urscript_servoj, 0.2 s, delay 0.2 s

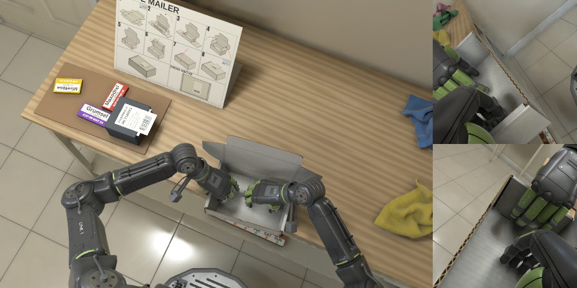R joints 49 26 -58 89 81 -74 -44, 432 -30 819, -8 -1 -100, -5 100 -1, 52, tips 15 14 124, 21 79 125, 3 83 125, -13 79 122, -27 82 109. L joints 45 41 -54 104 81 -74 -45, 410 115 830, 1 6 -100, 4 100 7, 27, tips 15 -25 124, 21 -66 125, 4 -68 124, -12 -63 121, -28 -104 102. Torso joints 409. Base. Camera 117 -9 2058, 34 14 -93, 37 -93 0
servoj([0.8521, 0.4538, -1.0117, 1.5531, 1.4222, -1.2981, -0.7598]) # right
rq_move(117) # right
set_thumb([0.015, 0.014, 0.124]) # right
set_index([0.021, 0.079, 0.125]) # right
set_middle([0.003, 0.083, 0.125]) # right
set_ring([-0.013, 0.079, 0.122]) # right
set_little([-0.027, 0.082, 0.109]) # right
servoj([0.7779, 0.7204, -0.9509, 1.8065, 1.4175, -1.2903, -0.7796]) # left
rq_move(182) # left
set_thumb([0.015, -0.025, 0.124]) # left
set_index([0.021, -0.066, 0.125]) # left
set_middle([0.004, -0.068, 0.124]) # left
set_ring([-0.012, -0.063, 0.121]) # left
set_little([-0.028, -0.104, 0.102]) # left
set_torso([0.409])
set_base([0.000, 0.000, 0.0000])

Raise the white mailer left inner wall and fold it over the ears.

servoj([0.8526, 0.4498, -1.0158, 1.5439, 1.4181, -1.3013, -0.7596]) # right
rq_move(108) # right
set_index([0.021, 0.080, 0.125]) # right
set_middle([0.003, 0.088, 0.128]) # right
set_ring([-0.013, 0.080, 0.122]) # right
servoj([0.7744, 0.7222, -0.9506, 1.7977, 1.4213, -1.2894, -0.7964]) # left
rq_move(227) # left
set_thumb([0.015, -0.029, 0.123]) # left
set_index([0.021, -0.062, 0.124]) # left
set_middle([0.004, -0.066, 0.124]) # left
set_ring([-0.012, -0.062, 0.121]) # left
set_little([-0.027, -0.087, 0.109]) # left
